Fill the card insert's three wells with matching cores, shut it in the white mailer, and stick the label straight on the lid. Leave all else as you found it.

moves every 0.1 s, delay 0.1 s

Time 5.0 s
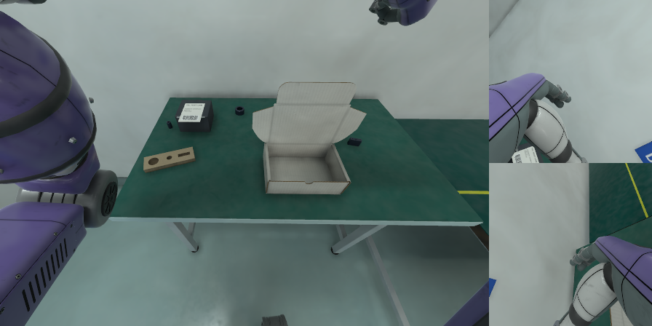C551 R550508345483528595591540504096t515488623i523606624m506606625r490540566e596473269 L458497334544514588590491456096t515512623i523394624m506394625r490460566e434559287

R495533493480492538500e533528484
R486525492482491544500e533533483
R479511491486491549500e532537482
R476495492489492554500e530543483
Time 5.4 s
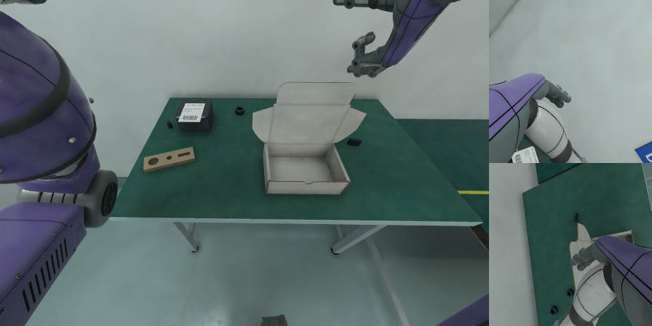C551 R545521342453533582552585496096t515488623i523606624m506606625r490540566e610484262 L458497334544514588590491456096t515512623i523394624m506394625r490460566e434559287

R477477494493493559500e527548484
R485459499497495563500e524553485
R500445505499499567500e519557487
R521438512500503569500e514561490
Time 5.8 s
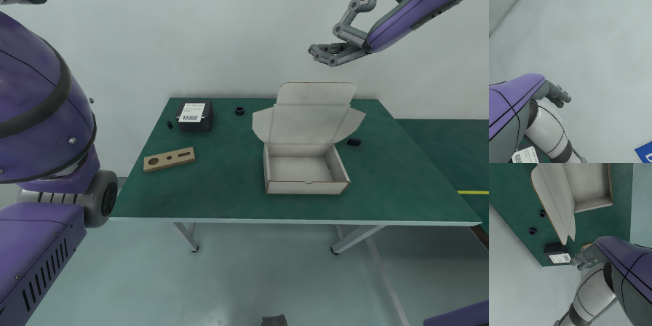C551 R537507341437486576467594489096t515488623i523606624m506606625r490540566e621504255 L458497334544514588590491456096t515512623i523394624m506394625r490460566e434559287

R544440518500508569500e508562492
R566452523498512568500e502564495
R582473528494515567500e496564498
R592498533490517566500e490563501
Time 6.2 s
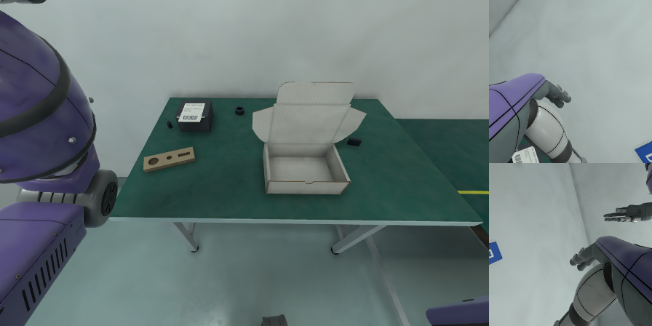C551 R560482349488445583402520499096t515488623i523606624m506606625r490540566e625529251 L458497334544514588590491456096t515512623i523394624m506394625r490460566e434559287

R593527535485518562500e484560504
R588552535480517561500e479558507
R576575534474514558500e475552509
R560588529473511554500e474545509
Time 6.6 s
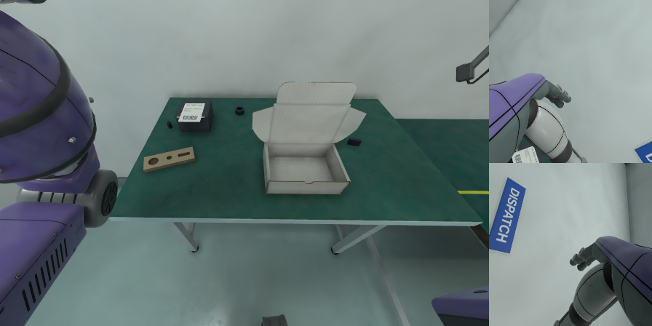C551 R601498364547486587426439529096t515488623i523606624m506606625r490540566e619553253 L458497334544514588590491457096t515512623i523394624m506394625r490460566e434559287

R543594522473508550500e473538509
R527597516473504547500e473534508
R512590509475501543500e475528508
R501583504477500539500e477524507
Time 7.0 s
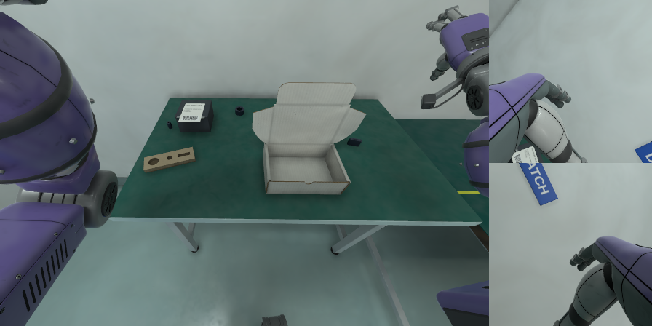C551 R617541372540553575483424562096t515488623i523606624m506606625r490540566e608571257 L458497334544514588590491457096t515512623i523394624m506394625r490460566e434559287

R492572501480498536500e479519507
R486561498483497532500e481516505
R482551496485496528500e483513505
R481540495488496523500e485510504
